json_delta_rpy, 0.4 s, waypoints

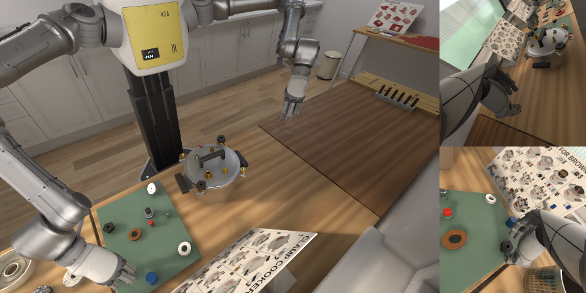R 672 -460 48, 0 0 -100, 85 53 0, 42, tips 14 22 134, 25 80 135, 7 81 136, -11 44 71. L 603 270 232, 0 0 -100, -57 82 0, 32, tips 15 -27 135, 26 -74 136, 7 -75 136, -11 -43 71. Base. Camera 956 -342 703, -55 44 -71, 61 79 2

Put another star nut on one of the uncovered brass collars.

{"right": {"position": {"x": -0.6, "y": -0.5, "z": -17.4}, "rotation": {"roll": -0.1, "pitch": -0.1, "yaw": 0.0}, "grip": 0.21, "thumb": {"thumb_x": 2.2, "thumb_y": 11.3, "thumb_z": 0.0}, "index": {"index_x": 0.0, "index_y": -11.4, "index_z": 0.0}, "middle": {"middle_x": 0.0, "middle_y": -13.2, "middle_z": -0.7}, "ring": {"ring_x": 0.0, "ring_y": 0.1, "ring_z": -0.8}}, "left": {"position": {"x": -0.1, "y": -0.5, "z": 0.3}, "rotation": {"roll": 0.0, "pitch": -0.2, "yaw": 0.0}, "grip": 0.30, "thumb": {"thumb_x": -0.1, "thumb_y": -0.1, "thumb_z": 0.0}, "middle": {"middle_x": 0.0, "middle_y": 0.1, "middle_z": 0.0}, "ring": {"ring_x": 0.0, "ring_y": 0.0, "ring_z": 0.1}}, "base": {"forward": -0.1, "left": -0.1, "turn_left": 0.0}}
